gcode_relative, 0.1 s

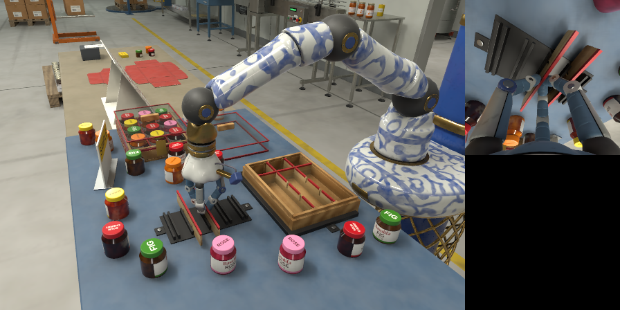R 659 -25 39, 0 0 -100, 100 -1 0, 0, tips 0 -11 146, 5 3 146, -5 3 145. Base. Camera 882 579 545, -38 -78 -49, -90 43 2

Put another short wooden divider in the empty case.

G91 G1 X-0.6 Y0.3 Z8.3 A0.0 B0.0 C-0.3 S14.0
